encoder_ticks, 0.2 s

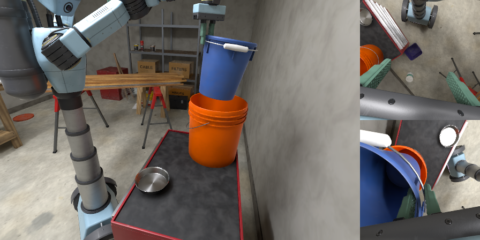R joints 124 -3 108 47 54 103 58, 515 -430 591, -1 1 -100, -98 19 1, 19. L joints 162 16 -113 75 -25 110 -123, 290 80 759, 0 0 -100, 0 100 0, 110. Torso joints 484. Camera 26 -1038 628, 47 76 -45, 86 -52 3
3464,2018,3274,2587,2665,3223,2705,19,3886,2226,762,2902,1768,3300,648,110,484

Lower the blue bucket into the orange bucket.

3447,2002,3283,2546,2692,3227,2813,10,3887,2225,763,2900,1769,3302,648,110,482
